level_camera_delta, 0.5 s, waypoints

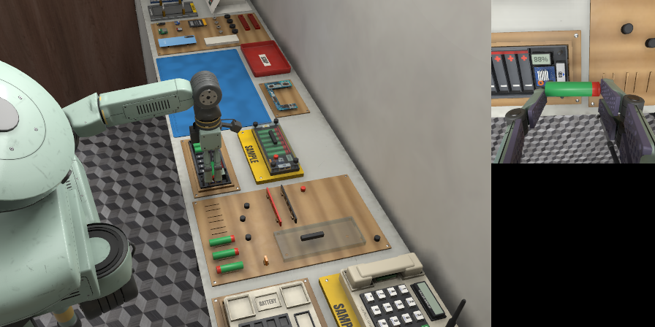R -93 869 959, 0 100 -1, 21 -1 -98, 63. Base. Camera 1783, 0 67 75, 100 0 0

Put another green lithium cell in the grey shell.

R488501581501412500489 B500500500
